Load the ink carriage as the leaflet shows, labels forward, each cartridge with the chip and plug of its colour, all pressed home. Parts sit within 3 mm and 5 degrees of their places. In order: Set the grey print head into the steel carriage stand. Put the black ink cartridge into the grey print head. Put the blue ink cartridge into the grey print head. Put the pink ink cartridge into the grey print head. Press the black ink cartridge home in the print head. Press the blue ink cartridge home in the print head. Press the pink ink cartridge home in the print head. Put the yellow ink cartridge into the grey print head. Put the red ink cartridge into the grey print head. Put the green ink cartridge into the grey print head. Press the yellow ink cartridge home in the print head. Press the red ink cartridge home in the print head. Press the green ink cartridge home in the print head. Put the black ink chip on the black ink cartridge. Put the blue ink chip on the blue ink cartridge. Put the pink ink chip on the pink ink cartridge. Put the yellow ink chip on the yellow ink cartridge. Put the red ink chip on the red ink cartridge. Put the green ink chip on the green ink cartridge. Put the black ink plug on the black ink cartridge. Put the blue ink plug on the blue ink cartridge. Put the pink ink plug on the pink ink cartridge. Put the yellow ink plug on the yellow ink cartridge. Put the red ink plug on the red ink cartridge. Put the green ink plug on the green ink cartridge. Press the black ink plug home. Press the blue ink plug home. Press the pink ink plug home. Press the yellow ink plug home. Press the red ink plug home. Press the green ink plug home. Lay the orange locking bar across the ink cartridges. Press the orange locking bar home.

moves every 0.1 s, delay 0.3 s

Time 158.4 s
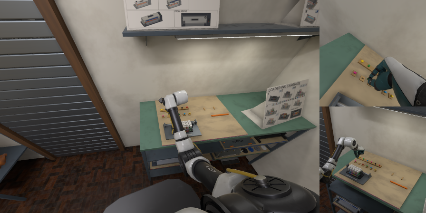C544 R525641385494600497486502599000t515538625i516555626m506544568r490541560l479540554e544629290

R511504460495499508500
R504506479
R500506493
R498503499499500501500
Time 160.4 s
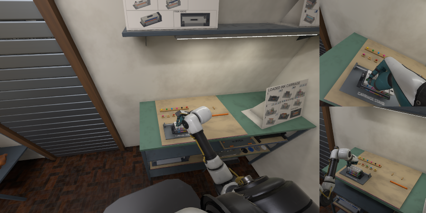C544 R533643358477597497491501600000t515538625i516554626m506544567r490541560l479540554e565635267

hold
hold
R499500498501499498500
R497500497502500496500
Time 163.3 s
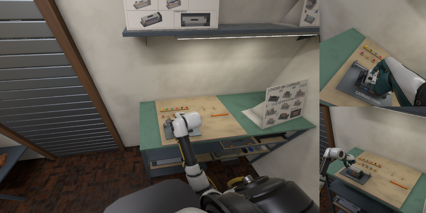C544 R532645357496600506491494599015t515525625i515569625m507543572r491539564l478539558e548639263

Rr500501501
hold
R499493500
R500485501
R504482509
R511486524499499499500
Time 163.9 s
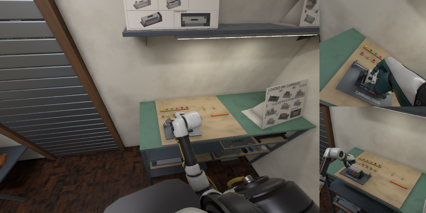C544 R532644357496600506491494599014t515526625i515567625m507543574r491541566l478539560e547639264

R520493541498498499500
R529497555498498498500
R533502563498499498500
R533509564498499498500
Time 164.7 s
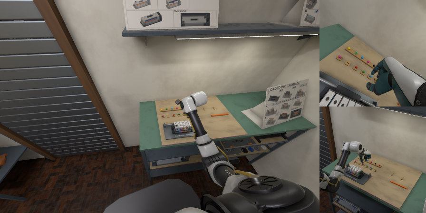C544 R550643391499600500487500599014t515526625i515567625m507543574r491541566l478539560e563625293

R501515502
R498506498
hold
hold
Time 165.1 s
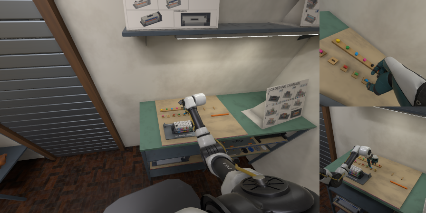C544 R555656399500600499487501599014t515526625i515567625m507543574r491541566l478539560e562622297

hold
R499505499t500506500i500495500
R500510498500499500500
R500510498t500506500i500494500
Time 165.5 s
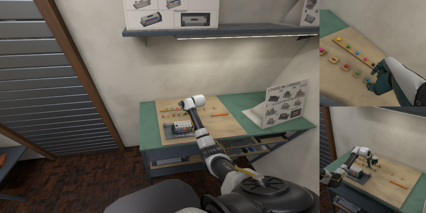C544 R554657399500600500487500599014t515526625i515567625m507543574r491541566l478539560e561623297

R500505499t501506500i501494500
R499502499t501505500i501494500
Rt500506500i501494500
Rt500505500i501494500
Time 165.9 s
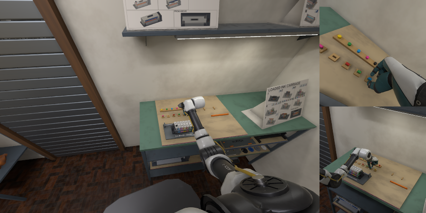C544 R554661399500600500486500599005t515532625i515561626m507543574r491541566l478539560e561623296

Rt500506500i501494500
Rt500504498i500496498
R499497499t501507497i501493497m500500498r499500498l501500497
R499493499i501495497m500500497r499500497
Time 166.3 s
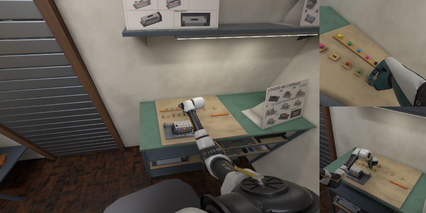C544 R554662399500600500486500599000t515538625i516556627m507543574r491541566l478539560e561623296

R499486499m500500497
R499468497m500500497r500500497l500500497
R497452493
R492448480498500503500m500500497r500501497l500501498
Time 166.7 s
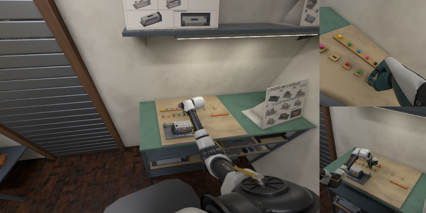C544 R554659399500600500486500599000t515538625i517554626m507543571r490540563l479539557e561623296

R486454463496500507500
R479473446495500510500
R475488435494500511500m500501498r500501499l500501499
R474498432493500512500
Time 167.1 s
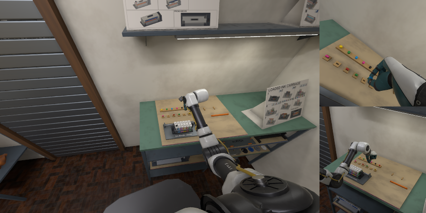C544 R551641391496600498486501599000t515538624i517555625m507544568r490541560l478540554e566623295

R476500438494500511500
R482503454495500508500
R487506471496500506500
R493506486
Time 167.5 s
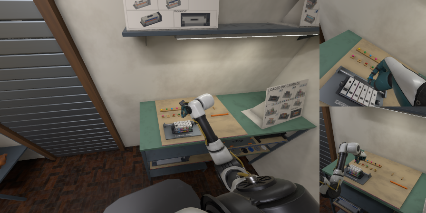C544 R541638366481598491486506599000t515538624i517555625m507545566r490542559l478541554e578627279

R497505495
hold
hold
hold
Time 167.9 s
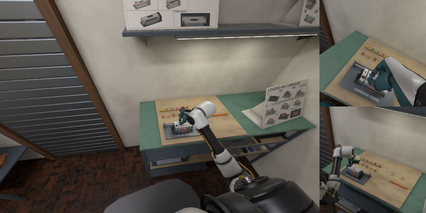C544 R538640358476596488486508599000t515538624i517555625m507545566r490542559l478541554e581628273

R499502498500503500500
R498504497500505500500
R498505498
R499504500
R499502501
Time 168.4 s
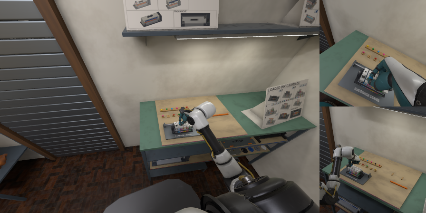C544 R538642358475596489488509599000t515538624i517555625m507545566r490542559l478541554e579629272

R499500502
R499500503
R499500503
R499500501502501498500
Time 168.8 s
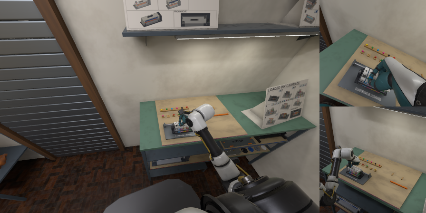C544 R538643358475596489490509599000t515538624i517555625m507545566r490542559l478541554e578629272

R498500498504501494500
R495500496506501487500
R493499495508501483500
R493499496505500488500
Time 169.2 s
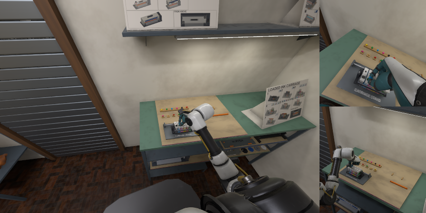C544 R538644359476596490490508599000t516538624i517555625m507545566r490542559l478541554e577630272

R497499498502500494500
hold
hold
R499499499
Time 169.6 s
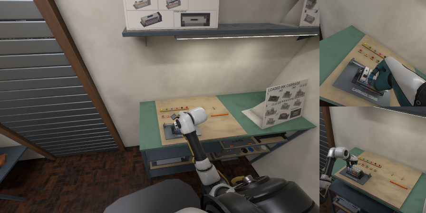C544 R537644358493600498492501600000t515538624i517555625m507545566r490542559l478541554e558637268

hold
R497499499501500499500
R497500498502500497500
R498502498502500496500
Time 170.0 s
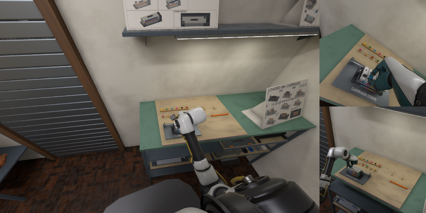C544 R537644358494600499492501600000t515538624i517555625m507545566r490542559l478541554e557637268

R498501498501500497500
R499500499501500498500
hold
hold
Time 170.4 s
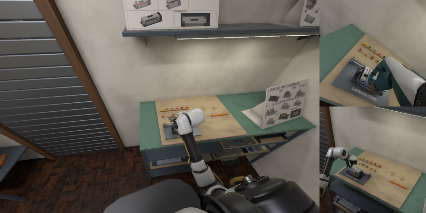C544 R537645358498600501492499600000t515538624i517555625m507545566r490542559l478541554e553638267

Rt501504499i500496499
Rt500501500i500498500
Rt500499500i500501500
Rt500497500i500504500
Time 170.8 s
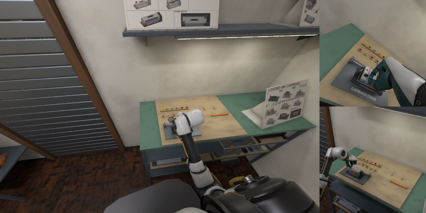C544 R537645358499600502492498600000t515538624i517555625m507545566r490542559l478541554e553638266

Rt500496500i499506500
Rt500489500i499513500m500500502r500499503l500500502
Rt500491500i498514500r500499505
Rt500494500i498514500m500498505l501498503
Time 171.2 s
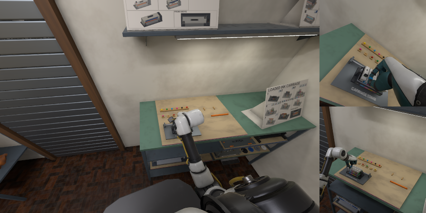C544 R537645358499600502492498600000t515536625i517556625m507545566r490542559l478541554e553638266

Rt500499500i498509500r500499503l501498503
Ri499503501m500500505r500500502l501499503
Ri500499501m500500502r500500502l500500502
Ri500498501m500500502l500500502
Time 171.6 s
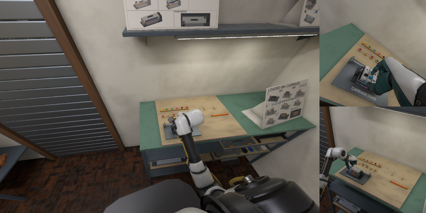C544 R537645358499600501492499600015t515527625i515570625m507543570r490541564l479540556e553638266

R499498500i500497500m499500502l500500501
R499494500i500497500
R498489501i501496500
R492484508
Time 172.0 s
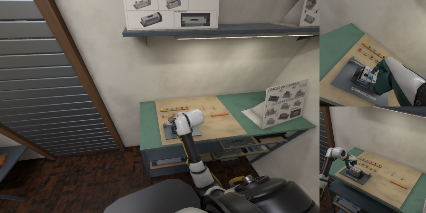C544 R537645358499600502492498600015t515527625i514571626m507543573r490541566l479539559e553638266

R485484518499499500500i500498500
R473488535499498499500
R464496549500498499500
R457505557500498499500
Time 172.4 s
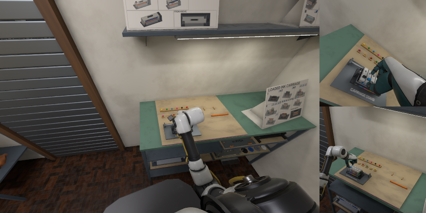C544 R536641359499600501492498600013t515527625i515567626m506543574r490541566l479539559e551637269

R458514557500498499500
R463529550500498500500
R471542538501498500500
R484539520501499500500
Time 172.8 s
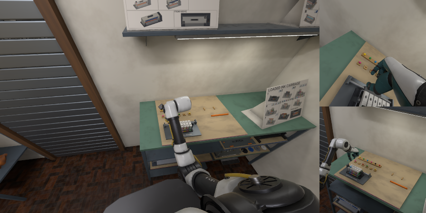C544 R521641380500600500489500599013t515527625i515567626m506543574r490541566l479539559e531629289

R493525507
R499510500
R500503498
hold
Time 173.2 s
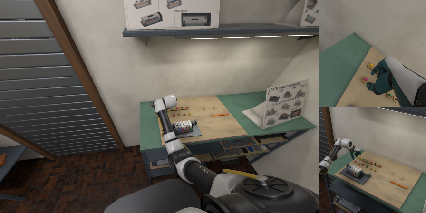C544 R511654393500600499487501599013t515527625i515567626m506543574r490541566l479539559e527625293

hold
hold
hold
hold
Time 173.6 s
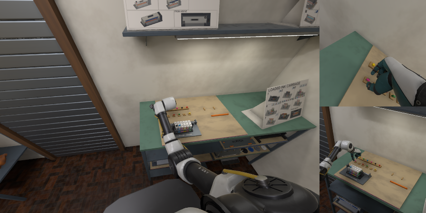C544 R511657393500600500487500599013t515527625i515567626m506543574r490541566l479539559e527625293

hold
R500498499
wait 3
R500504498500499500500t500506500i500494500
R500510498500498500500
R500511498t500506500i501493500
R499506499t500506500i501493500
Rt500505500i501493500
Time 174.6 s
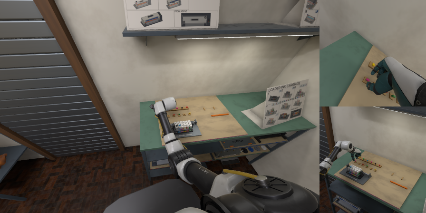C544 R511659393500600500486500599009t515530625i515564626m506543574r490541566l479539559e527626292

Rt500506500i501493500
Rt500506499i501494499
Rt500503499
Rt501507497i501492497m500500497r500500498l500500498
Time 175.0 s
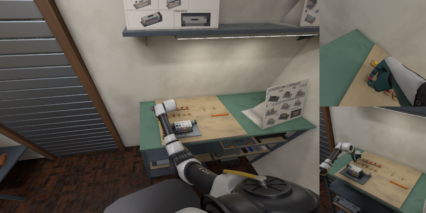C544 R511661393500600500485500599000t515536625i516556626m506543575r490541566l479539559e528626292

R500497499i501493497r500500497
R500489499t501508498i501492498m501500497l501500497
R500477498m501500497r500500497
R502459495m500500497r500500497l501501498
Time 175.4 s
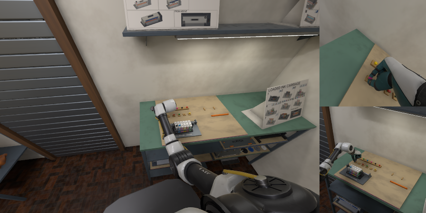C544 R511661393500600500485500599000t515537625i517554626m506543573r490541565l478539558e528626292

R507448490499500501500
R520451479498500504500m500500497r500501498l500501498
R534464465496501508500
R546481453495501510500
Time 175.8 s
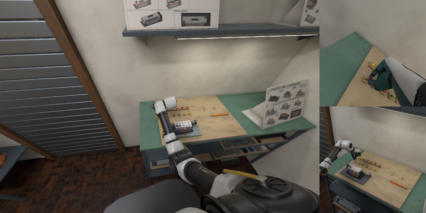C544 R512650392500600500485500599000t515537625i517554626m506543569r490541561l479540556e528625293

R552492447494501511500
R545498452494500510500
R537498459495500508500
R529500467496500507500
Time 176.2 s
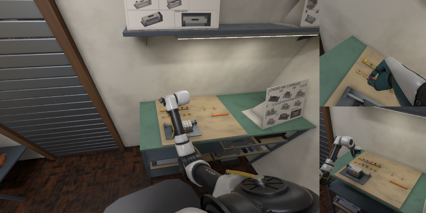C544 R526638377489599496487503599000t515537625i517553626m507543567r490541560l479540554e551631286

R520503475496500506500
R512505483
R505505492
R501504498
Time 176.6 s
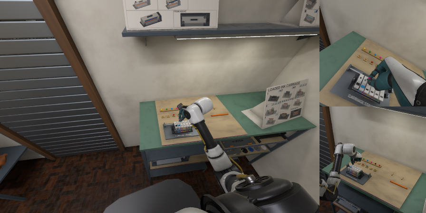C544 R540639362478597490486507599000t515537625i517553626m507543567r490541560l479540554e584625275

hold
hold
hold
hold
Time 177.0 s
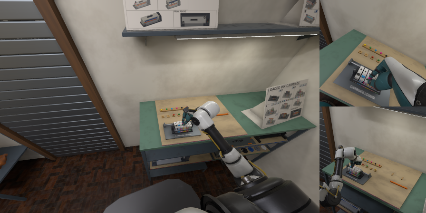C544 R543641359476596488486508599000t515537625i517553626m507543567r490541560l479540554e589623272

hold
R498499500
hold
hold
hold
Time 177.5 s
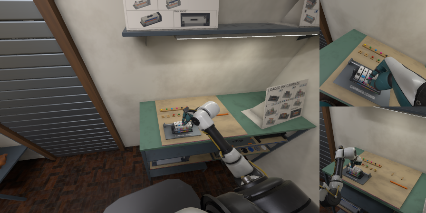C544 R543641359476596488486509599000t515537625i517553626m507543567r490541560l479540554e589623273

R499500498503505502500
R499501497506509503500
R499503497506507502500
R498503499
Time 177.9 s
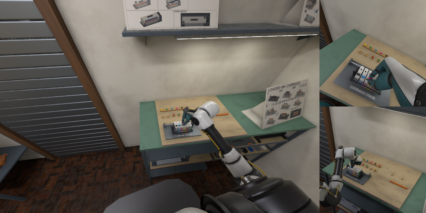C544 R542641359476596489487508599000t515537625i517553626m507543567r490541560l479540554e589623273

R498502502
R499500504t502508498i500494498m500501499r500501499
R500500504
R499500503500500499500
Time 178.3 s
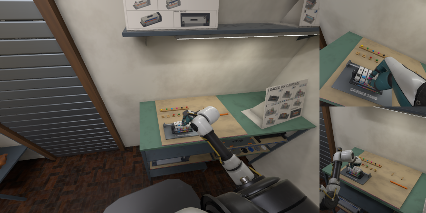C544 R542642359472596497495502600000t515537625i517553626m507543567r490541560l479540554e588625268

R499499501501500497500
R498500498503500494500
R495500496506501488500
R492500495508501483500
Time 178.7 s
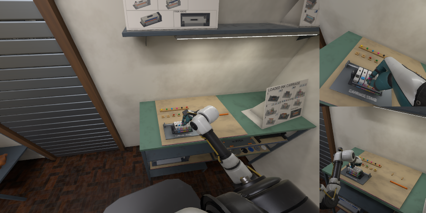C544 R543643360474597497495502600000t516536625i516552626m507544566r490542559l479540554e586626268

R493499496506501487500
R496499498
hold
hold
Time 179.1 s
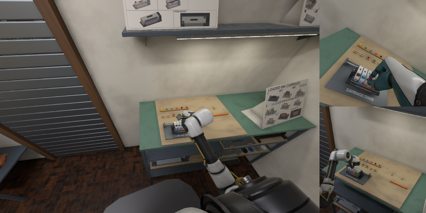C544 R542643359491599506495494600000t516536625i516552626m507544566r490542559l479540554e568635265

hold
hold
R497499499501500497500
R497500498502500496500
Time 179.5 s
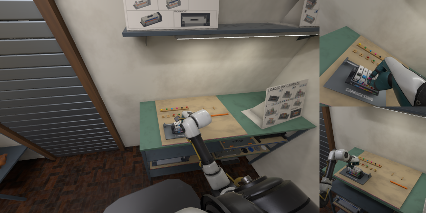C544 R542644359492600506495494600000t516536625i516552626m507544566r490542559l479540554e567635265

R497501498502500496500
hold
hold
R499499500500500499500
